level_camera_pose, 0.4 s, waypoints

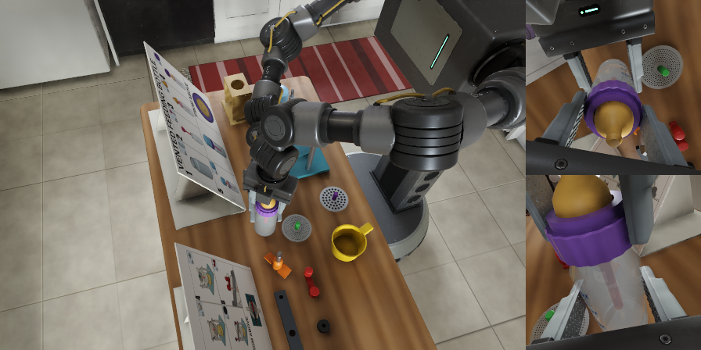R 47 919 447, 5 31 -95, -100 0 -5, 56. L 48 848 449, -1 100 1, 92 1 -39, 57. Camera 983, 4 85 53, 100 -4 0
R512730362505531405400500495056 L512712362499600501592501461057

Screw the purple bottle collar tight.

R512730362505531405400500494080 L512712362499600501592501461047
